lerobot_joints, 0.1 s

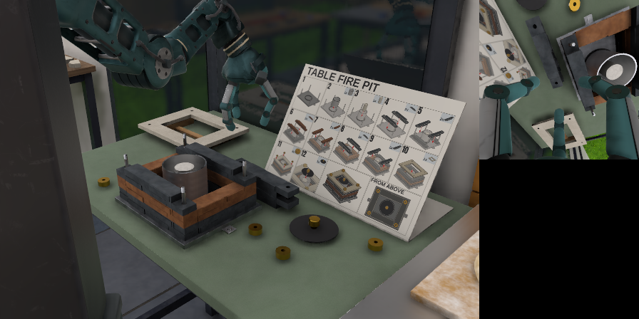R joints 29 43 62 -37 -93 -112, 516 -320 191, -1 2 -100, 24 97 2, 72, tips 0 -45 152, 38 22 153, -38 22 153. Torso joints 826. Base. Camera -540 -225 603, 90 -7 -44, -9 -100 -2
{"j1.pos": 29.4, "j2.pos": 43.5, "j3.pos": 62.2, "j4.pos": -37.4, "j5.pos": -93.1, "j6.pos": -112.3, "grip.pos": 49, "thumb_x.pos": 0.0, "thumb_y.pos": -44.8, "thumb_z.pos": 152.3, "index_x.pos": 38.5, "index_y.pos": 22.2, "index_z.pos": 152.6, "middle_x.pos": -38.3, "middle_y.pos": 22.1, "middle_z.pos": 152.7, "t1.pos": 825.7, "forward.pos": 0.0, "left.pos": 0.0, "turn_left.pos": 0.0}

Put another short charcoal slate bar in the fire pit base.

{"j1.pos": 35.1, "j2.pos": 37.0, "j3.pos": 72.4, "j4.pos": -28.6, "j5.pos": -82.0, "j6.pos": -134.6, "grip.pos": 49, "thumb_x.pos": 0.0, "thumb_y.pos": -44.3, "thumb_z.pos": 153.0, "index_x.pos": 38.2, "index_y.pos": 22.0, "index_z.pos": 152.8, "middle_x.pos": -38.2, "middle_y.pos": 22.1, "middle_z.pos": 152.8, "t1.pos": 825.7, "forward.pos": 0.0, "left.pos": 0.0, "turn_left.pos": 0.0}
